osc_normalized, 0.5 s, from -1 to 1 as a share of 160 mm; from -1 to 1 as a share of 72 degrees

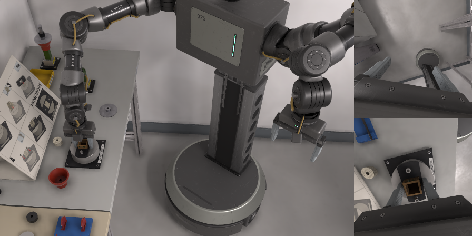R 581 -291 62, 0 0 -100, -54 84 0, 48. L 415 445 464, 0 0 -100, 0 -100 0, 110. Camera 1184 621 1413, -52 -39 -76, -60 80 0

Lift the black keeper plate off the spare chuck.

[0.001, -0.002, 0.056, -0.001, 0.000, 0.001, 0.30, 0.000, 0.000, 0.000, 0.000, 0.000, 0.000, -1.00]
